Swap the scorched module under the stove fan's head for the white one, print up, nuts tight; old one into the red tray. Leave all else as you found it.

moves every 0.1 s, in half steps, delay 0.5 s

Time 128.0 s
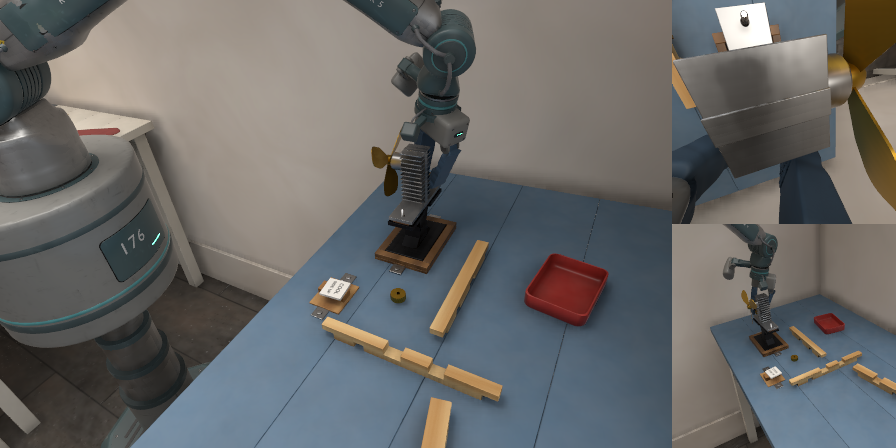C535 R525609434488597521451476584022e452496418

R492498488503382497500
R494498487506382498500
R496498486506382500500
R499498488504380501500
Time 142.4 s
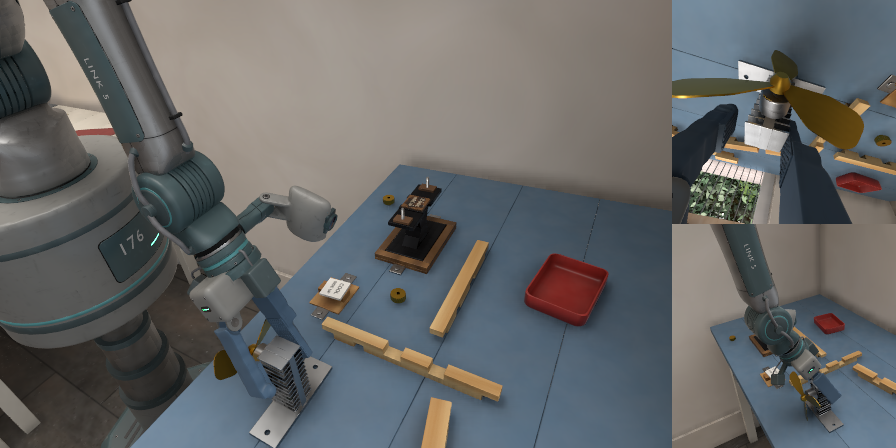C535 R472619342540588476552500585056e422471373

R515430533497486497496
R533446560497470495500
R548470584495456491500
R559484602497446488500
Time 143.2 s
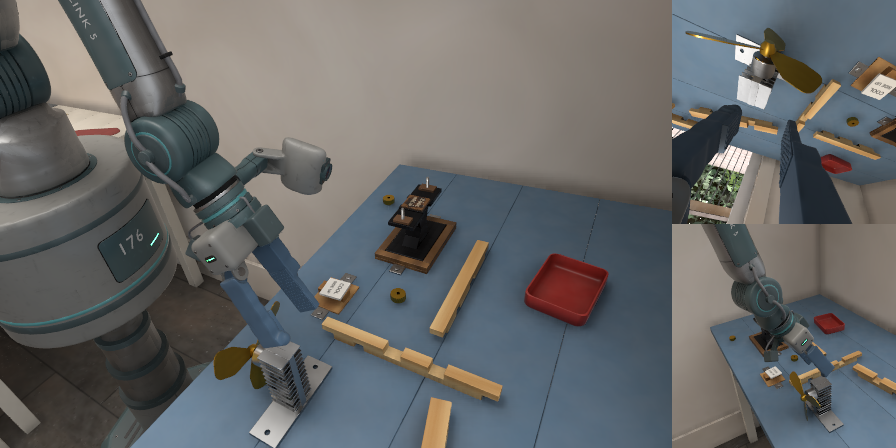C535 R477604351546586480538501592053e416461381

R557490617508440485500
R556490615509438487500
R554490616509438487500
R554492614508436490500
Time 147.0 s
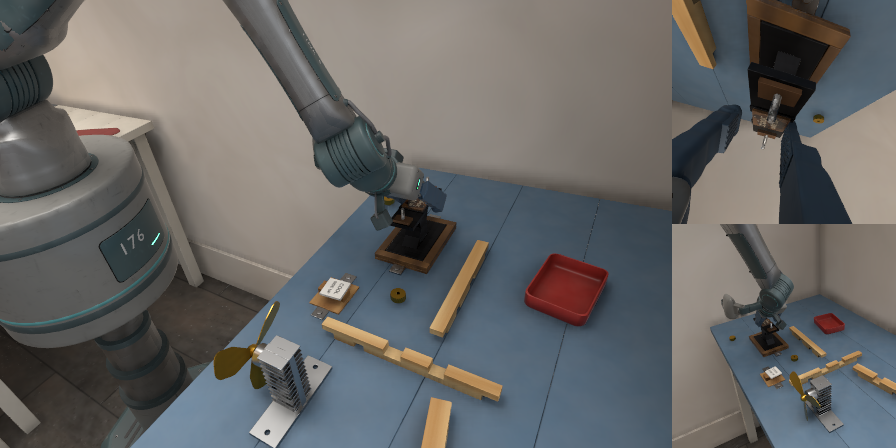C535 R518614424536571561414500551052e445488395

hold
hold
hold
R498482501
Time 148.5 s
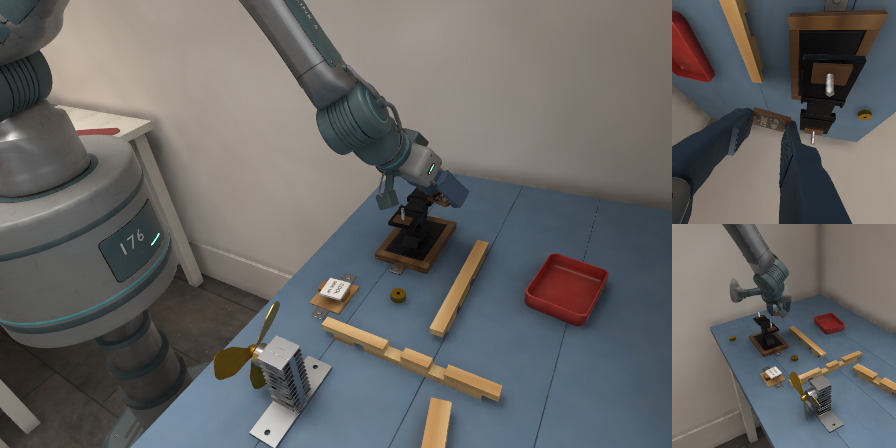C535 R533607414555576536441505580039e443482400

R589522437516574500500
R580520443520566497500
R559516457517550493500
R538512473512534492500
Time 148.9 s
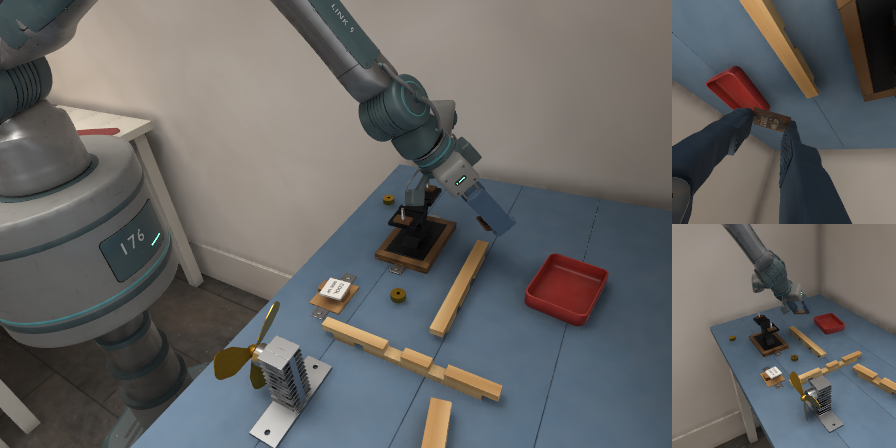C535 R553613399561579498493508599039e449491407

R517502487507518496500
R503498495
R498496499
hold
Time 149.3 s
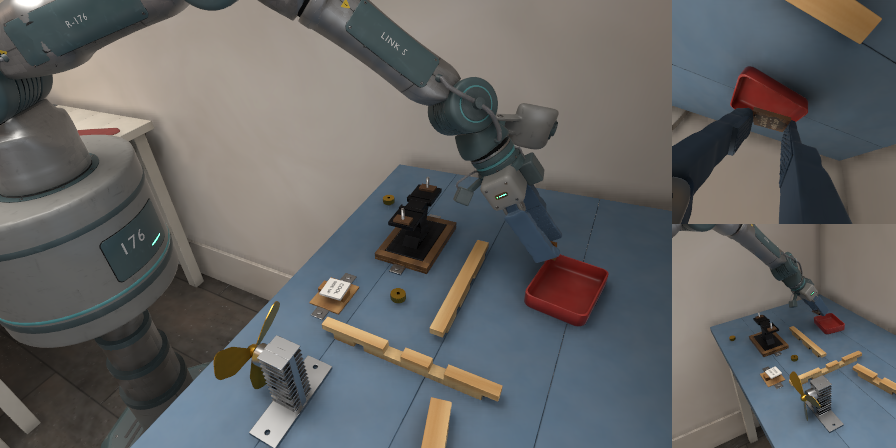C535 R571618387551582476545498589039e458513408

hold
hold
hold
hold
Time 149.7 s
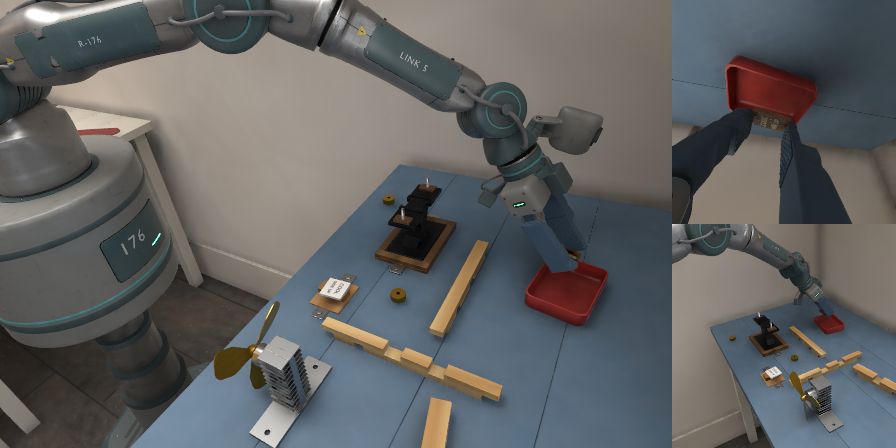C535 R576620383549583473559491580039e460522408

R494498500
hold
R496496499
hold
R498498499
R502514493
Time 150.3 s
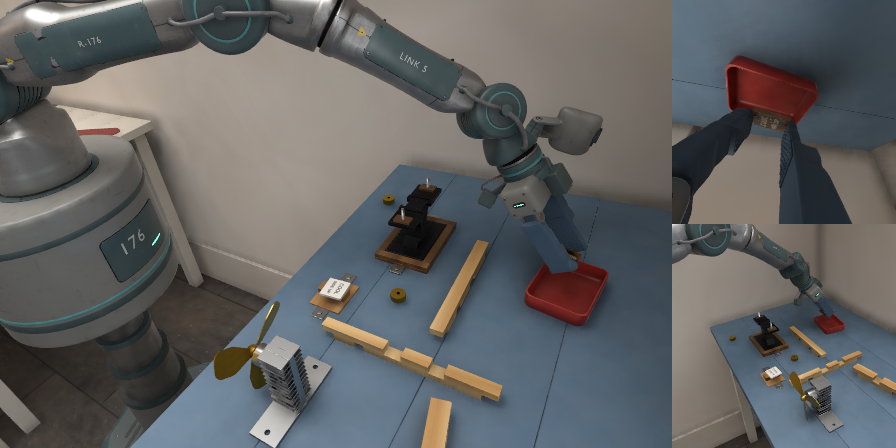C535 R576620383549583473559491580039e460523408

R509530487499500498500
R510538485
R511534487
R506528490
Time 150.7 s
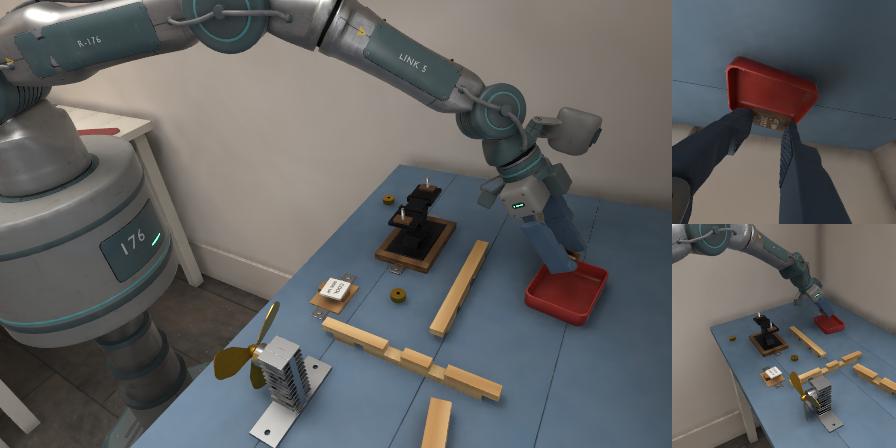C535 R576620383549583473559491580039e460522408

R500524494
R499518496
R498516499500500500510
R496510499500500500508
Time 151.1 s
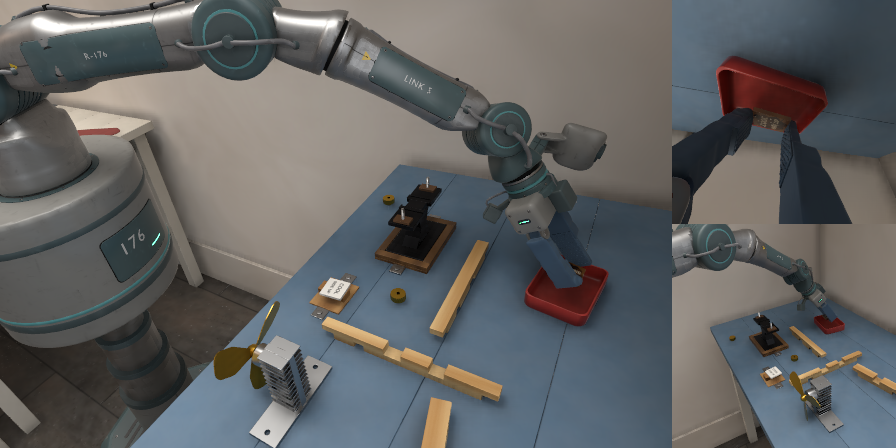C535 R579627381549583473559491581039e460531407

hold
hold
hold
hold
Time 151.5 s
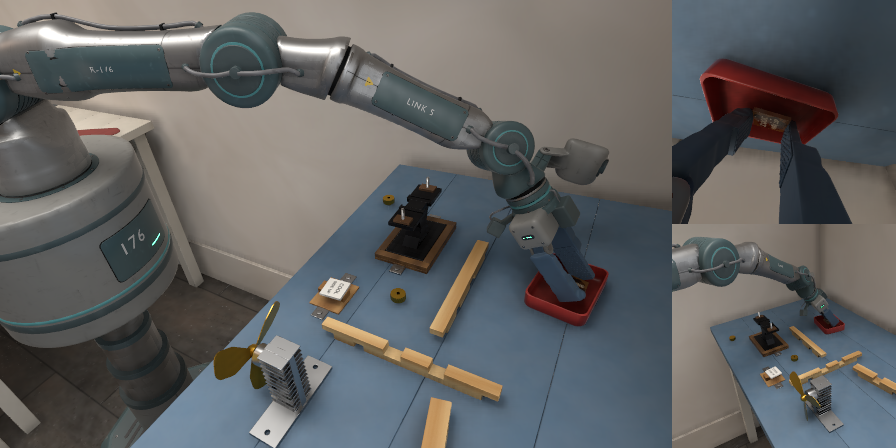C535 R580632379550582473559491581039e460540406

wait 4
R492478502
R486458504
R470438510504498499500
R446438517507494502507
R418456518511490503500
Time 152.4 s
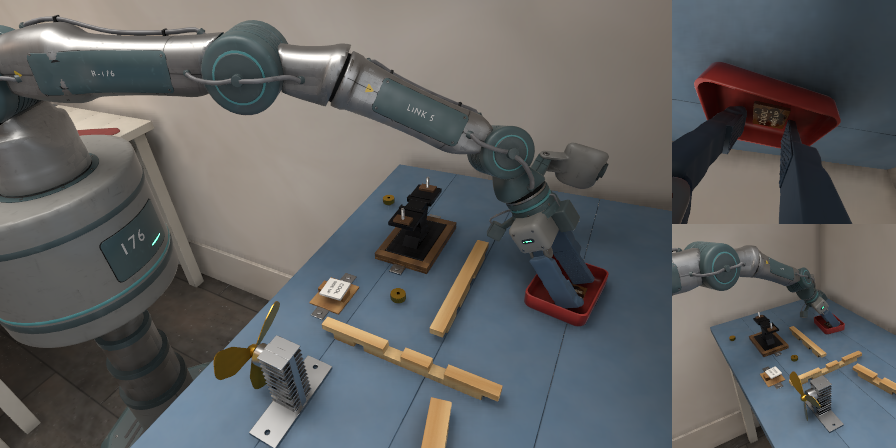C535 R580634379550582473559491581047e460543406

R395482516515488502500
R383494513516490500500
R381496513515494496500
R383498511511496493500
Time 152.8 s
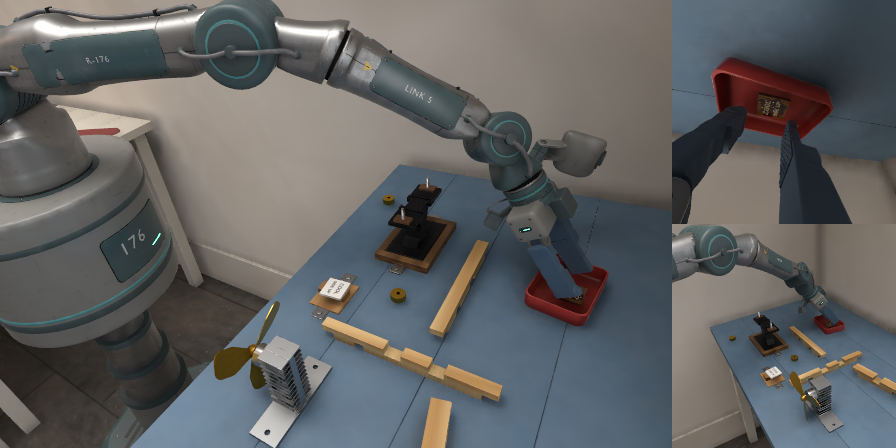C535 R578627380550582474558490581047e460530406

R383498511506498492500
R383498513500500492500
R383498513495500491500
R385498511490500492500
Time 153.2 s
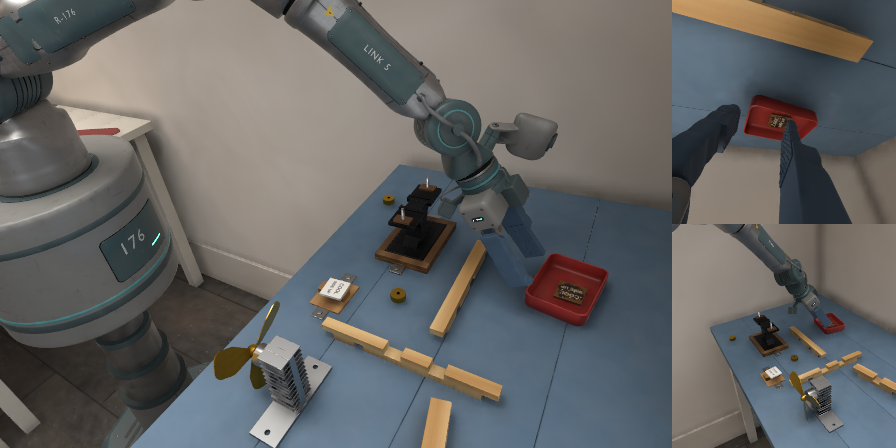C535 R558621384552584486551483584054e454503403

R384498509486502493500
R384498509480502495500
R386496506476500496500
R391498505472498497500
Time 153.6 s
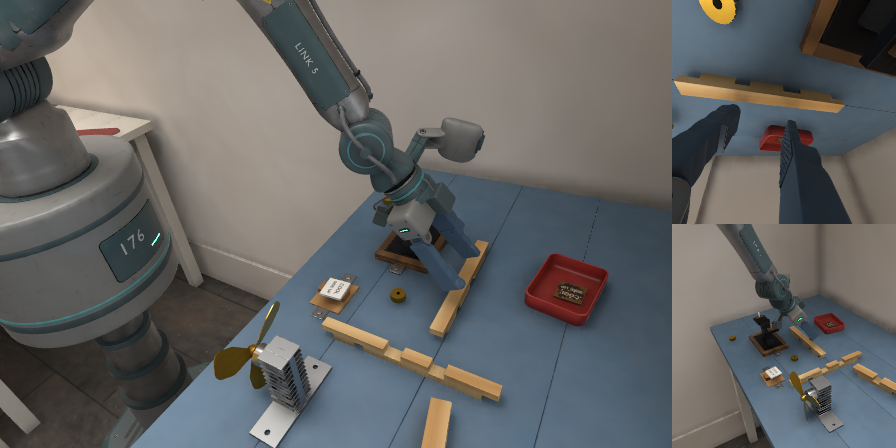C535 R534621386558581491548475584054e447488401

R402498506473496499500
R422498504476496502500
R447498502482498503500
R473498501490500501500
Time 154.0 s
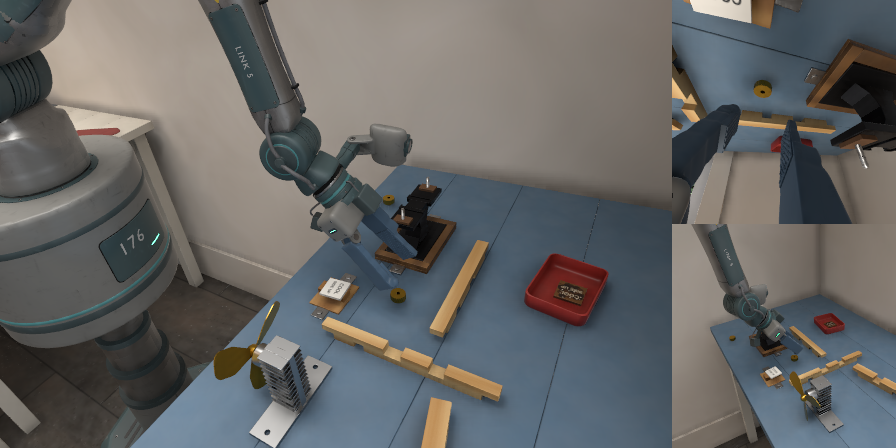C535 R510621389562576483547480586054e443480403

R492500500
hold
R498498499
hold
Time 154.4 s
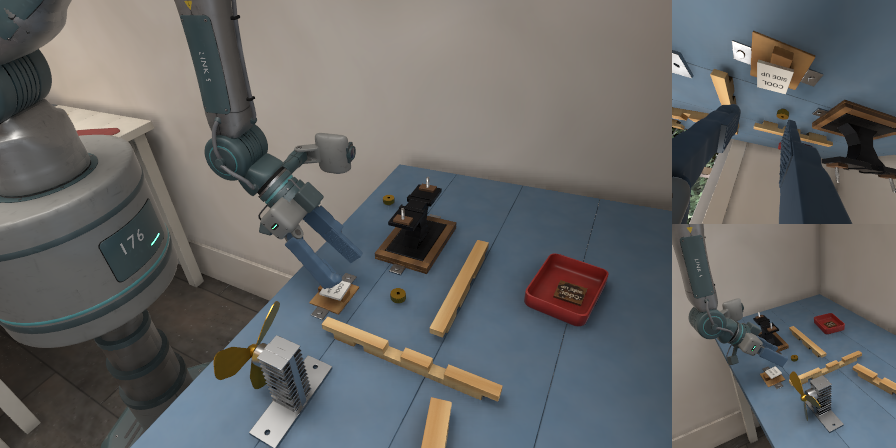C535 R490620390564571472544496590054e443480408

hold
hold
hold
hold
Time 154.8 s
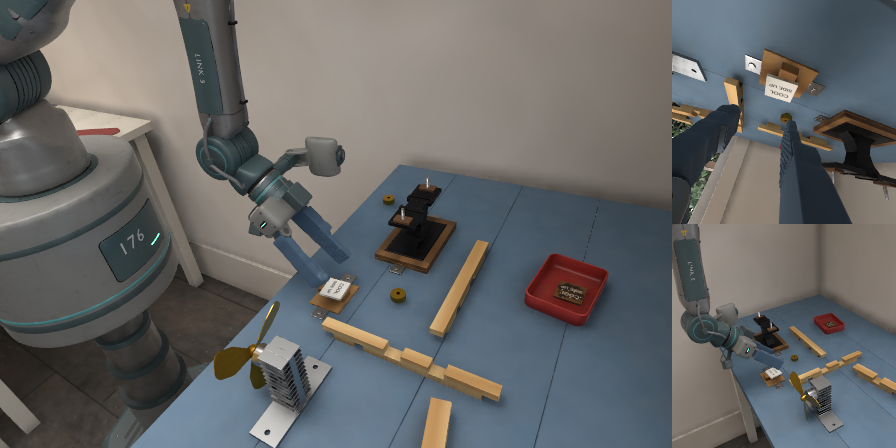C535 R486620390564570469544500590054e444481410

R502500499
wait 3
R499512502
R499526504
R502534506
R501534504
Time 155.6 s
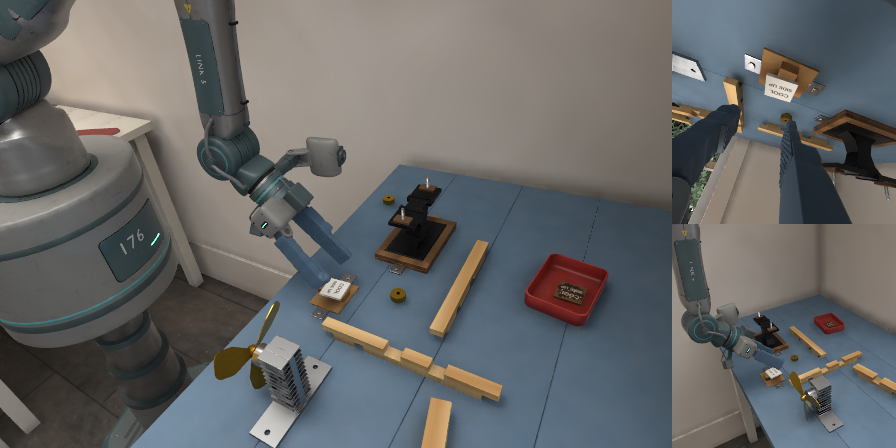C535 R487621390564570469544500590054e444481410

R499532502
R498526501
R497518497
R495512495
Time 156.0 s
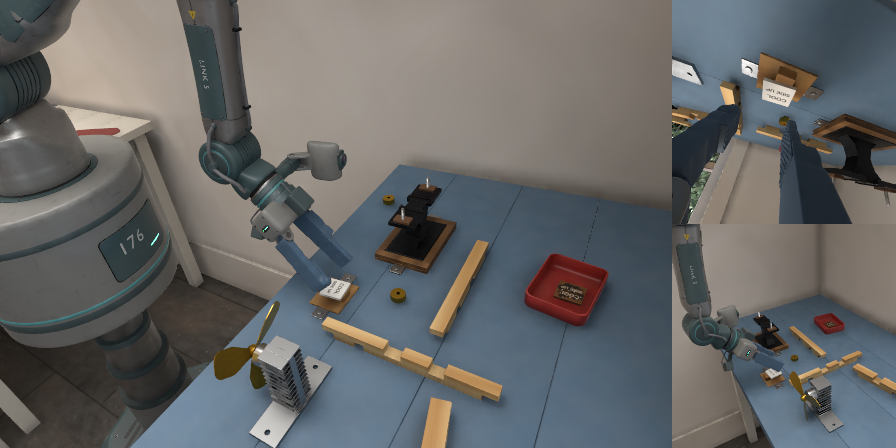C535 R487624390564570469544500590054e446484410

R495506495
hold
hold
R498496501500498500480
